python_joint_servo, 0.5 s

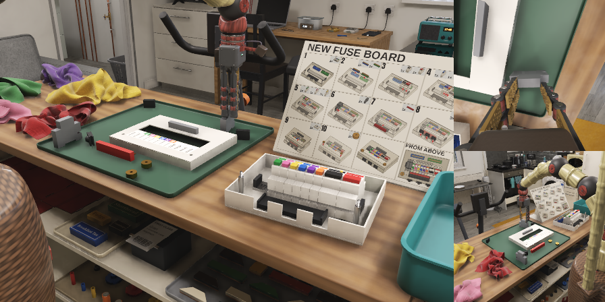R joints -7 44 17 59 0 60 -117, 782 88 78, -1 0 -100, 84 55 -1, 43. Torso joints 244. Base. Camera 24 -811 480, 58 70 -42, 77 -63 0
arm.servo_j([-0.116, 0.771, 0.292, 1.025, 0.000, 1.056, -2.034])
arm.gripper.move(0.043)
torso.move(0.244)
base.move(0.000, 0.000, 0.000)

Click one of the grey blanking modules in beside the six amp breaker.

arm.servo_j([-0.089, 0.691, 0.284, 1.069, 0.000, 1.102, -1.822])
arm.gripper.move(0.030)
